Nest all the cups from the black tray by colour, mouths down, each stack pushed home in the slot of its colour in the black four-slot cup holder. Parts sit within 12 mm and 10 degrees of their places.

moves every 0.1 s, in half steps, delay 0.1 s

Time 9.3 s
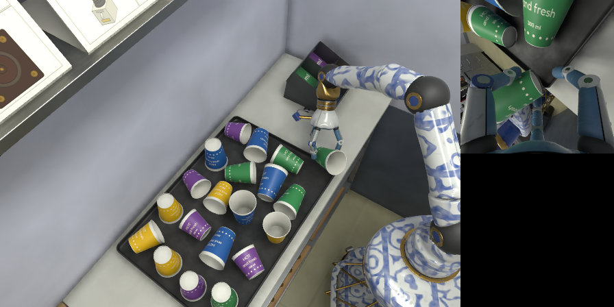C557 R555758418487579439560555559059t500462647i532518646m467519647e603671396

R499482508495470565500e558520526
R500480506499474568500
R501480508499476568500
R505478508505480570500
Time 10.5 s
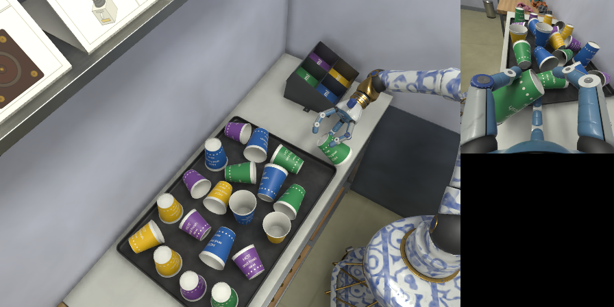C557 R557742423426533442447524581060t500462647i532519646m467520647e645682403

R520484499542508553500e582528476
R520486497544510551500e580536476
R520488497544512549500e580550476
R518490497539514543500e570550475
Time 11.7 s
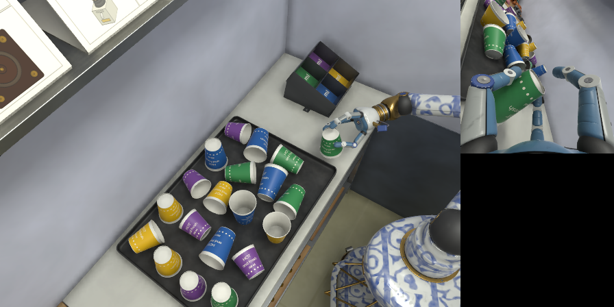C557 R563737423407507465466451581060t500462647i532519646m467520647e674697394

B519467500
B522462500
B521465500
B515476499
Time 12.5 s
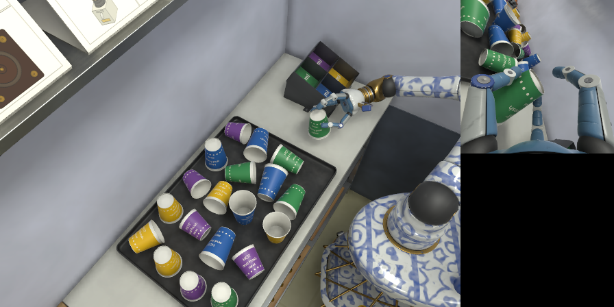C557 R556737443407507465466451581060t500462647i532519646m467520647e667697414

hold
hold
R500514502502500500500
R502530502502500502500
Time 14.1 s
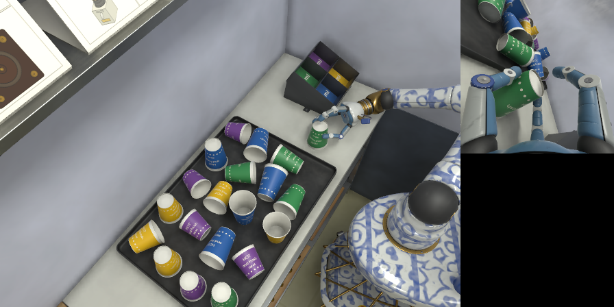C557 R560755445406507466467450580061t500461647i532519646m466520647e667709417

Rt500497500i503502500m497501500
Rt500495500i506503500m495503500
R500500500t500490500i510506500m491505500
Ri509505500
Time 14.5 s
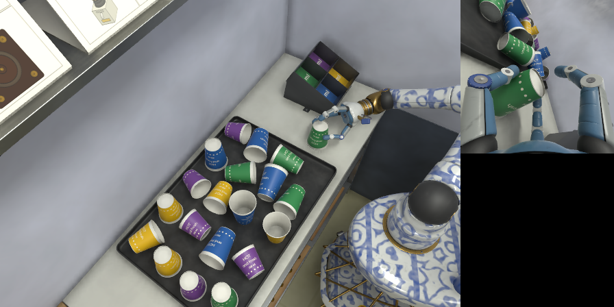C557 R560755445406507465467450580070t500457647i536521646m462522647e667709417

hold
hold
Rt500502499i499499500m502499499
Rt500503499i495497500m504497499
Rt500501500i499499500m501499500
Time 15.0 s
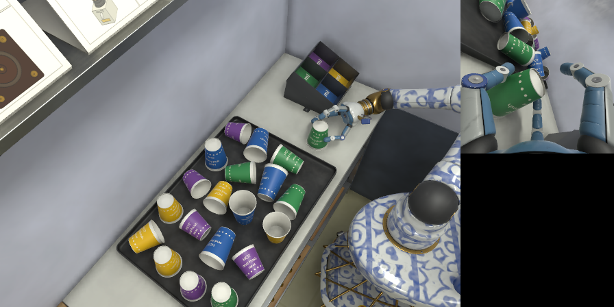C557 R560755445406507465467450580083t500451647i543525646m457525646e667709417

Rt500501500i499500500m500500501
Rt500498500i503502500m498501500
R498500500503500490500t500498500i503502500m498501500
R498498498508500477500m498501500
R494498496517500455500
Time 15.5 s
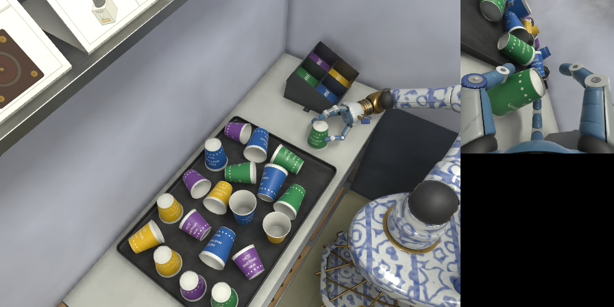C557 R560755445407510465465450580083t500450646i543525646m457525647e667707417

R492498497525500434500t500499500
R490498497530500420500
R490498499532500415500
R490498499532498413500
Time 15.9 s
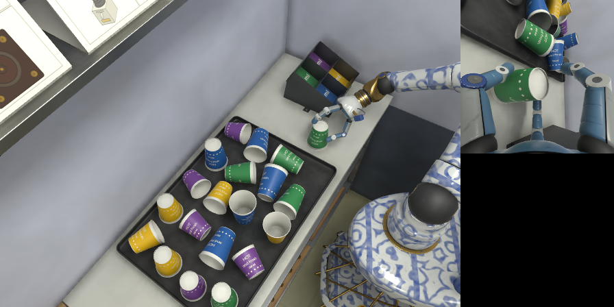C557 R558756444420553470445458572085t500449646i544525646m456525647e653679412

R492496499532498413500t500502500i498499500m502499500
R494494498534500413500t500508500i493496500m507496500
R494494500532500419500t500512500i490494500m510494500
R494494502524500440500t500512500i490494500m510494500
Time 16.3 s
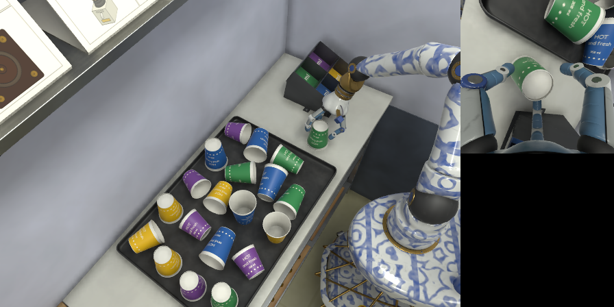C557 R558758444468594487426483565081t500452646i542524646m458524647e620654399

R496496502515502461500t500511500i490494500m510494500
R500498500508500477500t500503500i496498500m505498499
Rt500501500i499500500m502499500
Ri500499500m501500500
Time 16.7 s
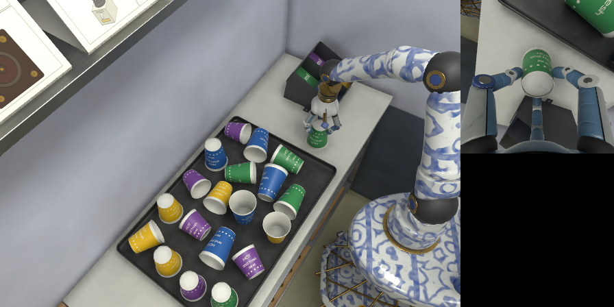C557 R558757445499600500423499564055t500465647i531518646m469517647e606651394

Rt500505499i495497499m505497499
Rt500502500i498499500m502499500
R502484500500502500500i498499500m502499500
R502460504t500504499i494497498m506496498e513492485
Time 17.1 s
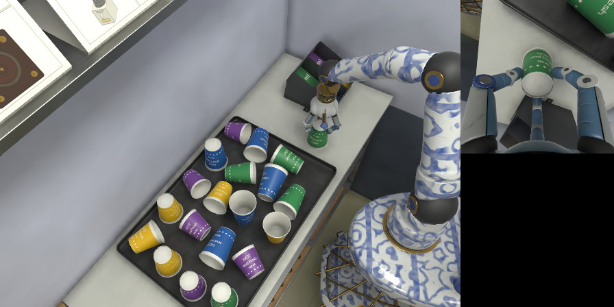C557 R558757444500600500423500564053t500466647i530517647m471517647e606651394

R506424526502508506500t500506498i492495497m509495497e520488478
R512394553503516512500i493496498m508496498
R518390585505524520500m506497499
R524404613510532527500t500504499i494497499m506497498
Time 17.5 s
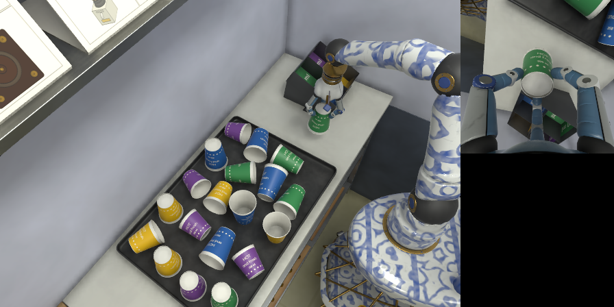C557 R560739452494600502428494570050t500467646i529517646m472516646e609649390

R528422628512538531500
R528436630512538531500i495497499
R523454623514534529500m505497498
R516470607514528525500e521526545
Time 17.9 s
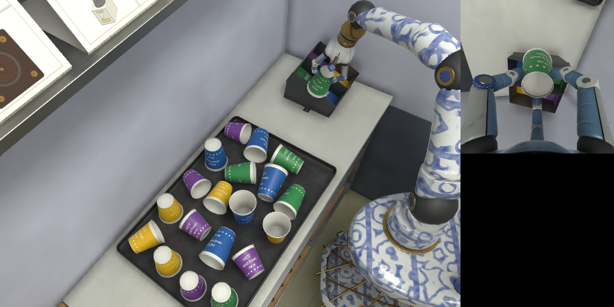C557 R564724475477597512449477583050t500467646i529517646m472516646e613652395

R506490578511520517500
R501506546507512510500
R495510520
hold
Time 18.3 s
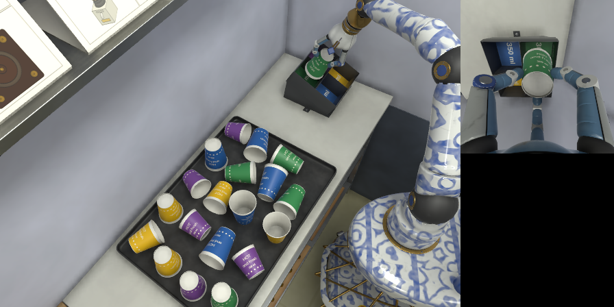C557 R565721493467592523466466588050t500467646i529516646m472516646e616656403

R500502502502500502500
hold
Rm504497499
hold
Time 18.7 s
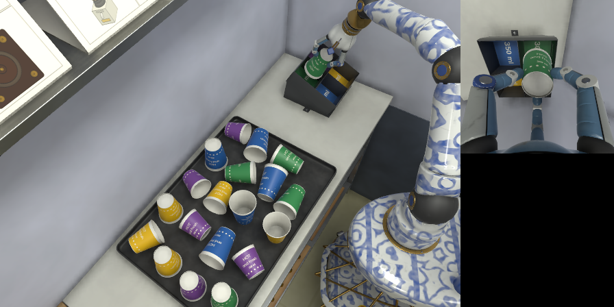C557 R565722493467591524467465587049t500467646i529516646m473516646e616657403

R494512500500498500500
R488530503498496500500
R482546505
R481556509498498500500
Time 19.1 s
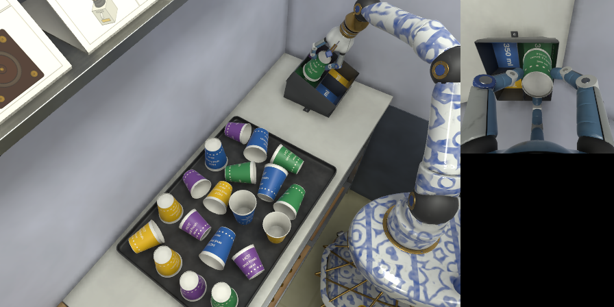C557 R563726494466591522465466587049t500467646i529516646m472516646e616658405

R481556511
R481552513t500503500i497498499m503498500
R485540509t500501500i499499500m501499500
R490526507t500499500i501500500m500500499
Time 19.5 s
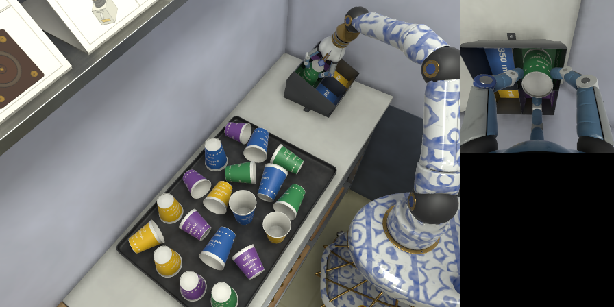C557 R559738496466592521465466587049t500467646i528516646m472516646e614662410

R494516504i501501500m499501500
R496510502t500498500i502501500m498501500
Rt500498500i502501500m498502500
Rt500495500i504503500m496503500
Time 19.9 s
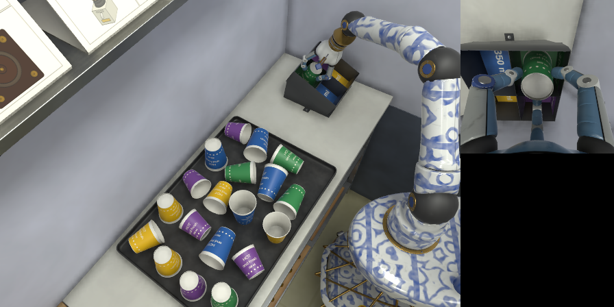C557 R558741497466591522465466587054t500465646i531517646m470517646e613664412

R500500500t500492500i507505500m492505500
hold
R500498500
R506484496i502501500
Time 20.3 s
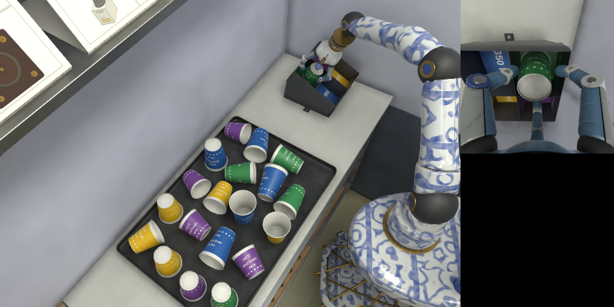C557 R558741497466591522465466587069t500457646i537521646m463521646e613664412

R511464491
R505454482
R488456473498504500500t500498500i502501500m498501500
R449468456494510500500t500492500i507504500m493504500
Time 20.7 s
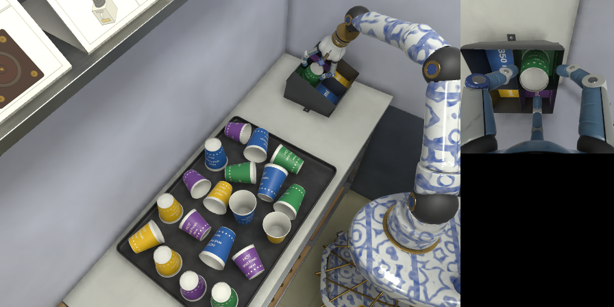C557 R559734494466591522465466587071t500456646i538522646m462522646e614661409

R409482439492514503500t500489500i509505500m491505500
R380496425492516503500
R368502418490518505500e446490476
R367512416490518505500e445498482
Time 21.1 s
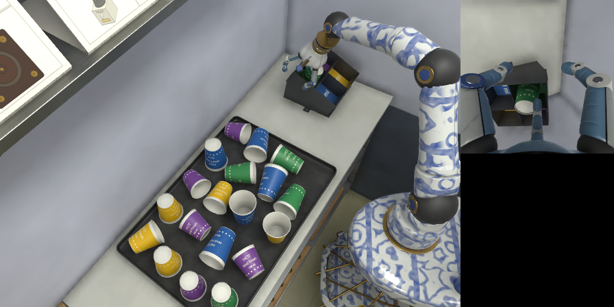C557 R539731480467592520475471592091t500446646i546526646m454527646e606656402

R368522418492518505500
R367534416492518507500
R370542417492518507500
R380548427492516507500
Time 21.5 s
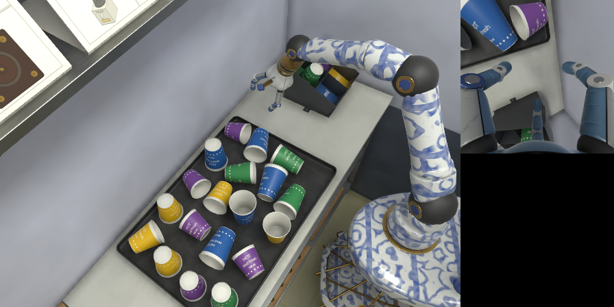C557 R511736462466592519489476597092t500445646i547527646m453527646e592657399

R391554436494512506500
R421550458496508506500
R450542480
R480524495500502502500
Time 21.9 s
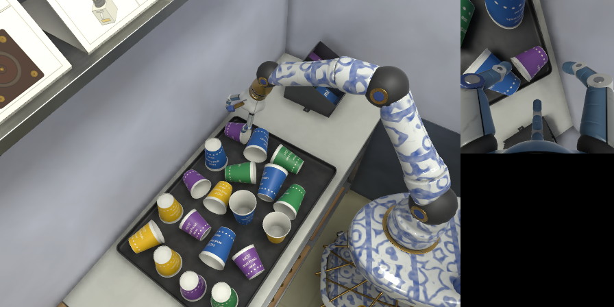C557 R491747451465592518498480598092t500445646i547527646m453527646e578662397

R494510500
hold
hold
hold
hold
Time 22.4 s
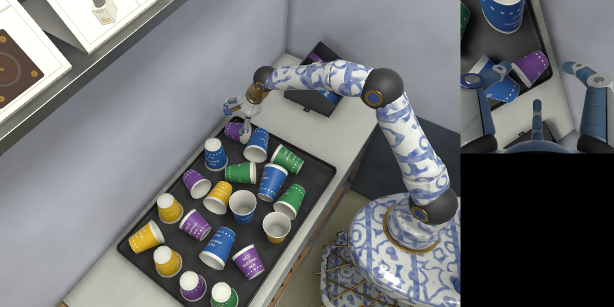C557 R489749451465592518498480598092t500445646i547527646m453527646e576664398

R500498500
R500498502
hold
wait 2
R498516500500502500500
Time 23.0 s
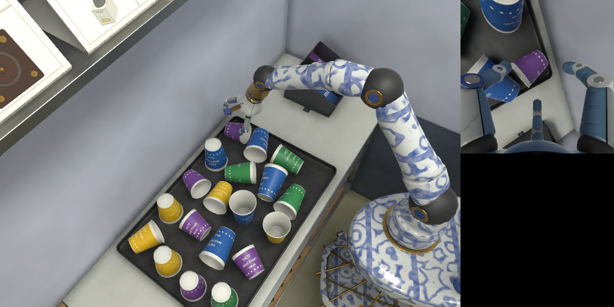C557 R489749451465592518498480598092t500445646i547527646m453527646e576664398

R492534503500504502500
R484550507
R481556509t500503500i497499500m503498500
R479556512t500509500i492496500m505497500
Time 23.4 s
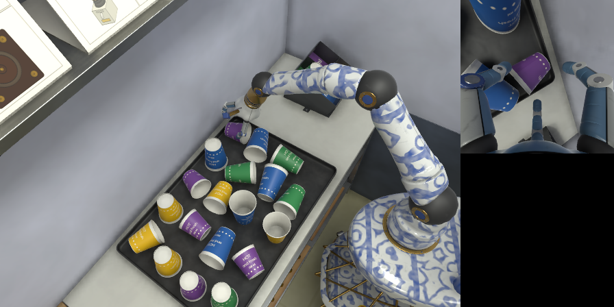C557 R487757452464592519500480598092t500445646i547527646m453527646e573667399

R481550509500500500500t500511500i491495500
R484536507t500505500i496497500m505497500
R490524503t500504500i497498500m505497500
R496510502t500502500i498499500m503498501
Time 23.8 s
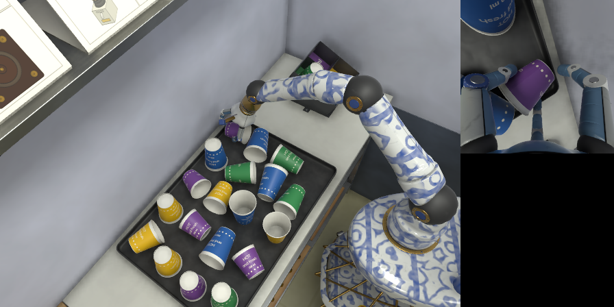C557 R483766454465592519500480598077t500454646i539523646m459524646e568674403

Rt500506499i493496499m506496500
Rt500508499i489494498m510494499
Rt500508499i490494498m510493498
R500496500t500510499i493496499m510492498
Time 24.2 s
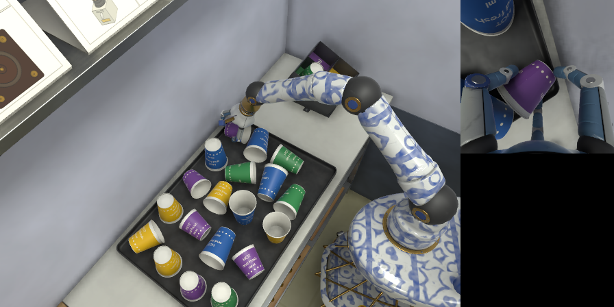C557 R483767454464592519500480598067t500457646i532519645m462524646e567675403

R500476500t500507499i497498500m506493499e510492503
R502450500t500504500i501500501m503494500
R506424500498498498500t500502500i504503501m501494500
R516414499492496495500i504502501m501496500
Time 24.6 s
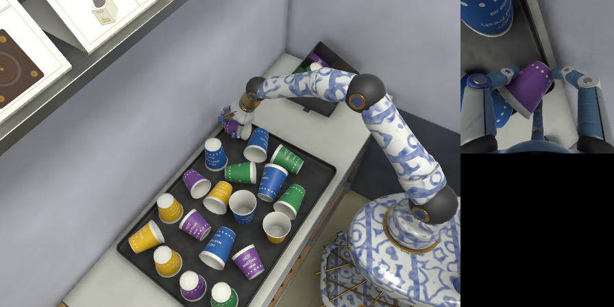C557 R483760454464592519500480598064t500458647i530517646m463523646e569673403

R546438499477488490500t500502500m501497500
R578470498465480487500t500501500i502501500m501498500
R604496498451472494500i502501500m501499500
R620506495444468506500
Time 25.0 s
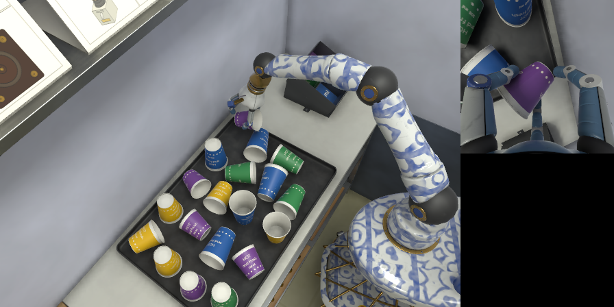C557 R495749453470595499489498599068t500458647i534519646m461522647e576670406

R626508495446466524500m501499500
R628508493451468542500t500501500i501501500e631532568
R624508491462474555500m500499500e651534557
R618506489473480564500
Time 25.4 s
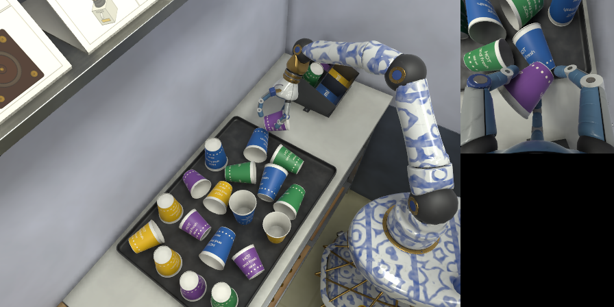C557 R521750451456580460463525590069t500458647i535520646m461522647e598674419

R615506487485484573500
R615506487498490578500
R615508485512496583500
R613508484524502584500
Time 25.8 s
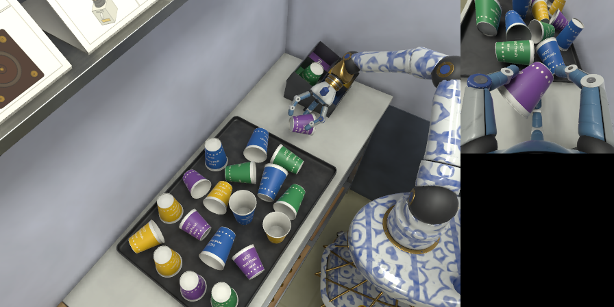C557 R544751448427546450446505584069t500458647i535521646m461522647e632683424

R607510482534508580500e667608458
R595512481537510571500m501500499e644612445
R563514485530508548500e591590457
R532518494516506527500m501500500e544556477
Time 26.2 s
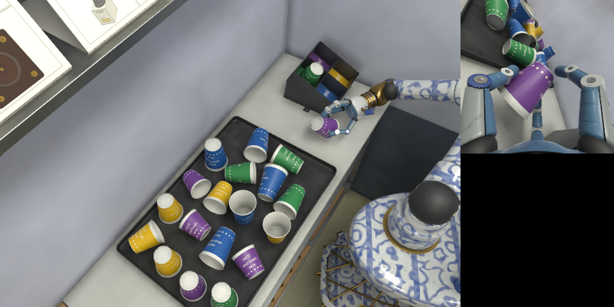C557 R565752445408512463462457582070t500458647i535521646m461523646e666703416

R512512497507502512500e516528493
hold
R500500500
hold
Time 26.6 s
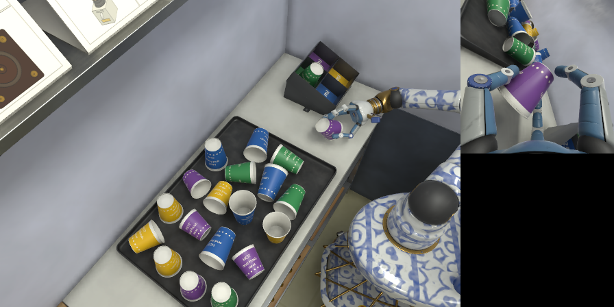C557 R567754445407507465467450580070t500458647i535521646m461523647e672711413

R500502500
R496510500502500500500
R492518499504500500500
R494524498
